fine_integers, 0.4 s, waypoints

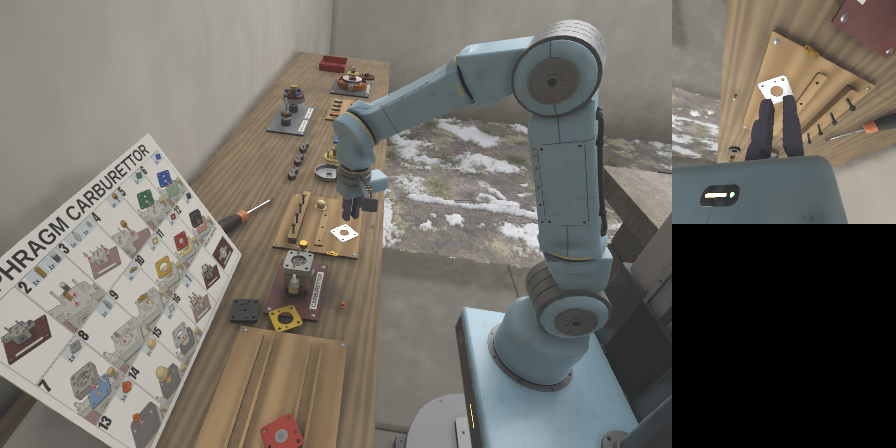R 472 -144 94, 0 1 -100, 79 61 1, 11. Camera 450 539 579, 5 -80 -60, -99 -13 8
47151,-14375,9368,13826,28206,132,1144

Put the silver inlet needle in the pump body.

41295,-22330,6491,8348,30256,28,1144
